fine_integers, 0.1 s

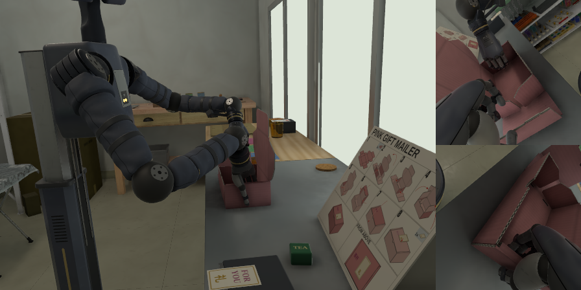R 486 -91 21, 22 -29 -93, 2 95 -30, 10, tips 15 37 123, 21 61 124, 4 63 124, -13 60 121, -28 63 109. L 480 193 97, 0 -8 -100, -5 100 -8, 26, tips 16 -20 106, 16 -78 107, 6 -44 74, -10 -41 66, -21 -39 60. Base. Camera 381 -1100 442, 2 97 -22, 100 -4 -6
48593,-9108,2137,-149,28890,-4414,985,1513,3737,12345,2051,6120,12384,396,6324,12424,-1251,6030,12088,-2782,6302,10938,48012,19266,9666,775,-31372,1227,2630,1622,-1953,10553,1591,-7786,10747,589,-4379,7384,-983,-4060,6594,-2125,-3895,5956,0,0,0

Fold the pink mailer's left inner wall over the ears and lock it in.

48632,-9172,1719,-121,28854,-4562,785,1552,4058,12253,2042,6165,12368,398,6332,12421,-1219,5874,12039,-2774,6341,10940,48152,16550,11590,770,-31351,1261,2648,1523,-1898,10554,1549,-7783,10768,591,-4380,7395,-990,-4020,6544,-2070,-3902,5961,0,0,0
